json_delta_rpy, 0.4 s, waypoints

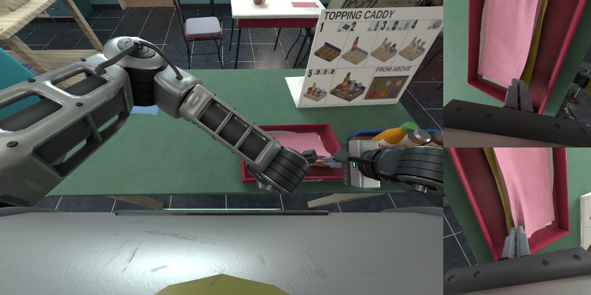R 281 -329 39, 43 7 -90, 90 2 43, 2. L 278 -117 40, 44 -6 -90, -90 -1 -44, 2. Base. Head 0 62. Camera 104 0 462, 47 0 -88, 0 -100 0

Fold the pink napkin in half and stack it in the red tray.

{"right": {"position": {"x": -7.9, "y": 0.0, "z": -5.8}, "rotation": {"roll": 0.0, "pitch": -1.3, "yaw": 0.0}, "grip": 0.03}, "left": {"position": {"x": -8.3, "y": 0.0, "z": -6.0}, "rotation": {"roll": -0.1, "pitch": -1.0, "yaw": 0.1}, "grip": 0.03}}
